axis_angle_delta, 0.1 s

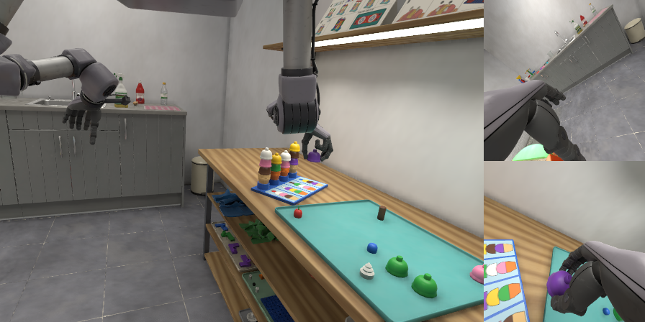R 397 -432 964, 0 0 -100, -3 -100 0, 42, tips 15 15 124, 23 72 126, 5 72 125, -12 41 60, -27 38 55. L 312 333 1008, 9 22 -97, -76 -61 -21, 96, tips 15 12 123, 26 -105 124, 5 -106 125, -16 -106 122, -40 -102 103. Base. Camera -623 -117 1211, 96 -5 -27, -3 -100 8

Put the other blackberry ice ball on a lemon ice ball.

right position: 5.5 3.6 1.7; rotation: 0.03 -0.14 0.99 0.4; gripper: 2.7; thumb: 0.1 0.5 0.0; index: 0.0 -0.3 0.0; middle: 0.0 -0.3 -0.1; ring: 0.0 0.0 0.0; little: 0.0 0.0 0.0
left position: 0.0 0.0 0.0; rotation: -0.87 0.48 -0.10 0.1
base: 0.0 0.0 0.0
